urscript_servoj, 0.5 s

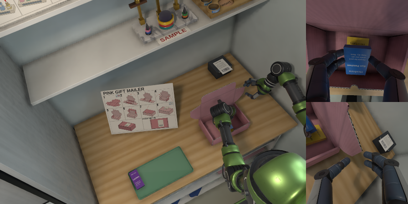R joints 11 16 86 33 -108 9, 638 -210 168, 60 31 -74, 77 -45 44, 32, tips 0 -25 145, 12 24 147, -12 24 146. L joints -21 16 76 36 -70 98, 578 -20 80, 21 0 -98, -3 -100 0, 54, tips 0 36 145, 12 -36 147, -12 -35 147. Torso joints 717. Base. Camera 14 487 1411, 55 -13 -83, -42 -90 -14
servoj([0.1856, 0.2831, 1.5036, 0.5676, -1.8850, 0.1568]) # right
rq_move(191) # right
set_thumb([0.000, -0.025, 0.145]) # right
set_index([0.012, 0.024, 0.147]) # right
set_middle([-0.012, 0.024, 0.146]) # right
servoj([-0.3595, 0.2740, 1.3244, 0.6293, -1.2256, 1.7160]) # left
rq_move(146) # left
set_thumb([0.000, 0.036, 0.145]) # left
set_index([0.012, -0.036, 0.147]) # left
set_middle([-0.012, -0.035, 0.147]) # left
set_torso([0.717])
set_base([0.000, 0.000, 0.0000])

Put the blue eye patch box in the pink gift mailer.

rq_move(190) # right
set_index([0.012, 0.024, 0.146]) # right
set_middle([-0.012, 0.023, 0.146]) # right
servoj([-0.3589, 0.2845, 1.2334, 0.6495, -1.1602, 1.6627]) # left
rq_move(176) # left
set_thumb([0.000, 0.020, 0.142]) # left
set_index([0.012, -0.021, 0.145]) # left
set_middle([-0.012, -0.022, 0.145]) # left
set_base([0.000, 0.000, 0.0002])
